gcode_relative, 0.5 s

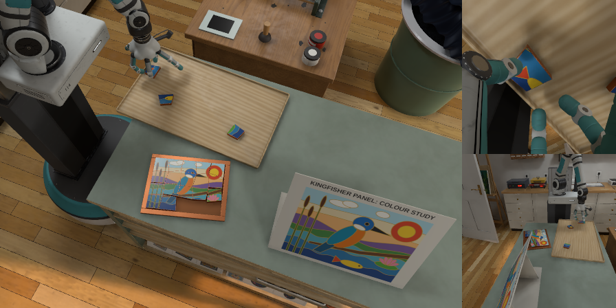R 301 208 55, 0 -1 -100, -5 -100 1, 53, tips 0 -41 147, 112 -36 129, 19 26 147, -18 24 147, -112 -36 129. Base. Camera 842 -515 1113, -11 42 -90, 94 34 4

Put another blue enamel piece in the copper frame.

G91 G1 X-4.4 Y6.4 Z-3.5 A-0.2 B0.0 C-0.5 S52.6
